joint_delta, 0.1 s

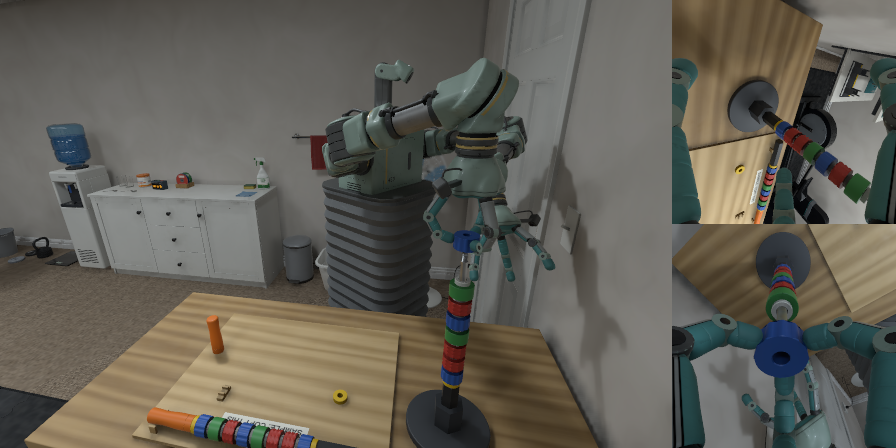R joints 109 41 -93 50 -136 136 -13, 582 -409 430, 0 0 -100, -88 48 0, 35, tips 0 -27 132, 22 13 132, -21 13 133. L joints 102 -8 -108 76 87 -59 -72, 583 -202 296, 52 -36 -78, 84 2 55, 142, tips 0 82 147, 71 -41 147, -71 -41 147. Torso joints 508. Base. Camera 841 -909 671, -72 60 -35, 65 76 -4

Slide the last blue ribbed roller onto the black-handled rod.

R497503503504500497504485t500506497i492496496m508494495 Lm500500500 B500500500
